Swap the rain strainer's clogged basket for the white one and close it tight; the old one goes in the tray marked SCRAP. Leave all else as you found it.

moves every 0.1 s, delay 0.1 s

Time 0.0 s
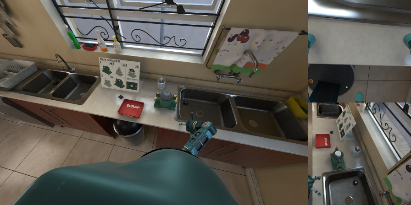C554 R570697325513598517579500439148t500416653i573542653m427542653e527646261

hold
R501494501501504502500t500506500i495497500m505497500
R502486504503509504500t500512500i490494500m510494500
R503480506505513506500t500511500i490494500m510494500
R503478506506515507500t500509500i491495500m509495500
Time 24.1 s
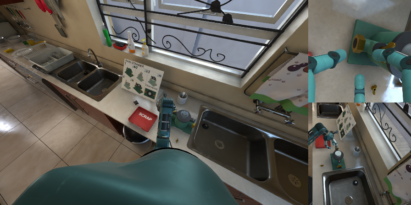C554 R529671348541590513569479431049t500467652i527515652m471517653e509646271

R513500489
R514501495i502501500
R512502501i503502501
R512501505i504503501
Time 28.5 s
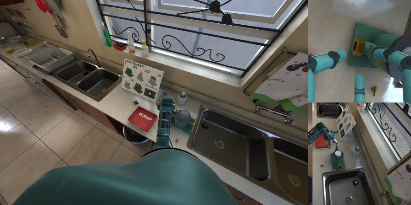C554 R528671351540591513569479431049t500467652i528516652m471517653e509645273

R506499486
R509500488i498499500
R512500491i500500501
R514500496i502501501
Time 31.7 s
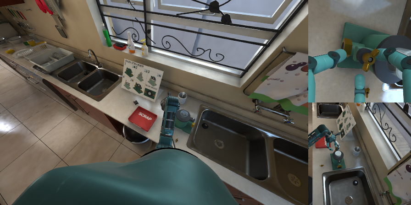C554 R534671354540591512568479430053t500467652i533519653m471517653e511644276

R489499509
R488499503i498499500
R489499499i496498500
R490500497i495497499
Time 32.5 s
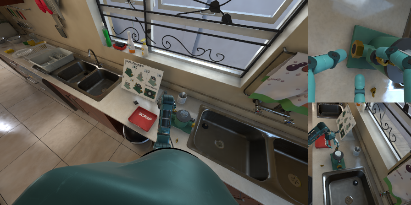C554 R528670355540591513569479430053t500467652i532519653m471517653e509643276

hold
R499500498i492496498
R498500494i498499500
R497497492i502501501
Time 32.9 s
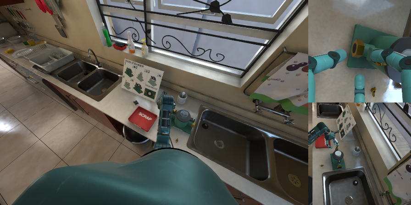C554 R528670353540591513569479431048t500467652i525515652m471517653e509644275

R499489494500501501500i504502501
R502481498500502502500
R507480501499506506500
R511484502499510510500
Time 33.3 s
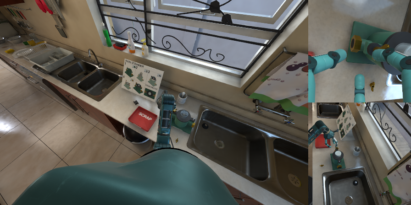C554 R529664352537592511567482428050t500467652i528516652m471517653e510643278

R513488502498513512500
R513490502498512512500
R512491502499512512500
R512493502499512512500
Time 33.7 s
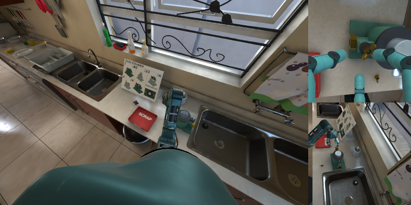C554 R534659353520598503554492416050t500467652i529517652m471517653e516639283

R512497502499512512500
R512501502499512512500
R511506501499512511500
R510507501500510509500
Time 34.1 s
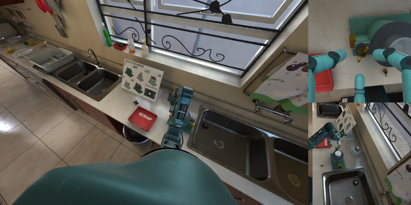C554 R538660353505600500541498409050t500467652i529517652m471517653e521637285

R506505501500506506500
R502501500500502502500
hold
hold
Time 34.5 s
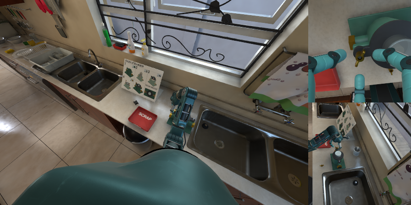C554 R539661353500600500536500407050t500467652i529517652m471517653e523637285

R500507500500497500500t500503500i497499500m504498500
R500512499500495500500t500505500i496498500m505497500
R501514499500495500500t500505500i496498500m505497500
R501512499500496500500t500505500i496498500m505497500
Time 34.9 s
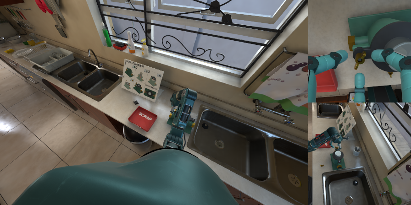C554 R539666353500600500542500409040t500472652i525515652m476514653e523637283

R500508499t500505500i496498500m505497500
R499503500500499500500t500505500i496498500m505497500
R500500500t500505500i496498500m505497499
Rt500505500i496498500m505497499
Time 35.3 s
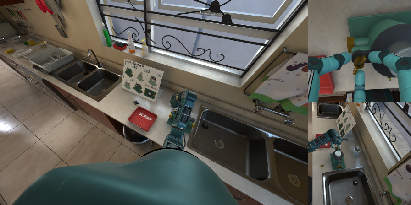C554 R539667353500600500543500410028t500478652i521512652m482511652e523638283

Rt500505500i496498500m505497500
R500500500t500505500i496498500
Rt500505500i496498500m504498500
Rt500505500i496498500m505497500
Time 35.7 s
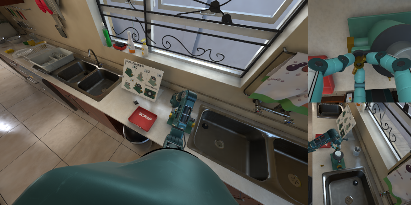C554 R539667353500600500543500410019t500483653i517510652m486508653e523638283

Rt500499500i496498500m505497500
Rt500499500i495497500m500500499
hold
Ri495497499
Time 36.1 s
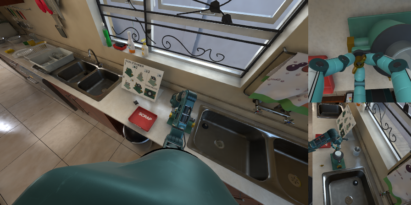C554 R539667353500600500543500410016t500482653i513508653m487508652e523638283

R500499500t500501499i494497499
R500493500t500502499i498499499
R499485502t500508497i492496496m507496497
R495480507t500512495i487492492m512493494
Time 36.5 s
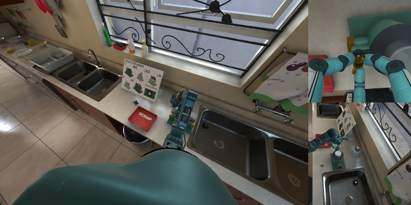C554 R539664353500600500543500410014t500483653i512507653m487508652e523637284

R490481514i488493493
R486493520
R484507524500501500500m510494495
R484523525
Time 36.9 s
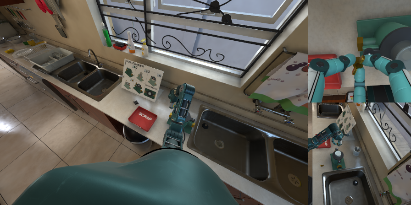C554 R534661361500600499542500409012t500484653i511506652m488507652e522633290

R484535524t500511495i488493493m511493494
R485542522501501500500t500512494i486492491m513492492
R487544520t500514493i485491490m515491491
R488544520
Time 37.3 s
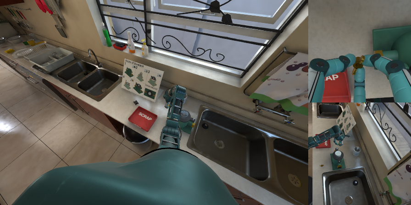C554 R527680371500600499541499409011t500484652i510506652m488507652e518632292

R488544519501501500500
R490540515
R494535509
R497525504
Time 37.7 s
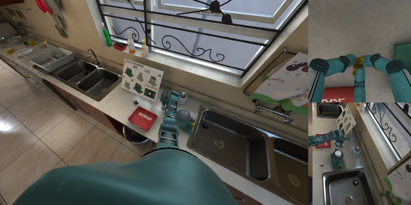C554 R524694376500600499541499409011t500484652i510506652m488507652e517629297

R500517501
hold
R501502500
R500500500
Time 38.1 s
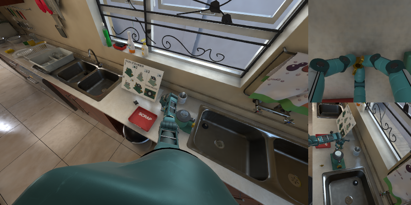C554 R524698377500600500541500409011t500484652i510506652m488507652e517628298

hold
Rt500510496i489493494m511493494
R500501500t500503498i496498498m504497498
Rt500499500i501500500m499500500
Rt500499500m499501500
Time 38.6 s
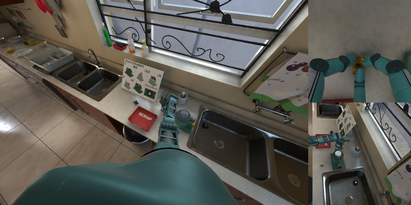C554 R524699377500600500541500409013t500483653i511506652m487507652e517628298

Rt500499500i501501500m498501500
Rt500498500i502501500m498501500
R500501500t500494500i506504500m495503500
Rt500487499i514508499m490506500
R500498500t500480499i519511499m486508500
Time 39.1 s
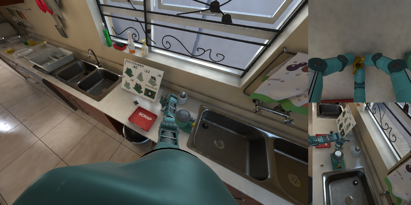C554 R524699377500600500541500409027t500476652i517510652m482511652e517628298

R500487500t500475499i519511500m484509501
R501473499500501499500t500482500i516509501m484509501
R505462495500503500500t500488501i513508501m485509500
R508455491500505500500t500496501
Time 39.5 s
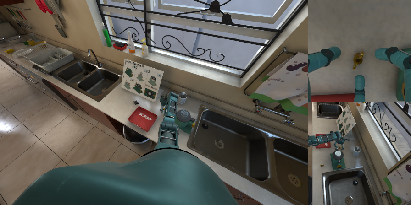C554 R524691377500600500540500408070t500453652i536521652m465520653e517630295

R512450488500507500500
R513449486499508500500
R516450484499509500500
R519453482499509500500
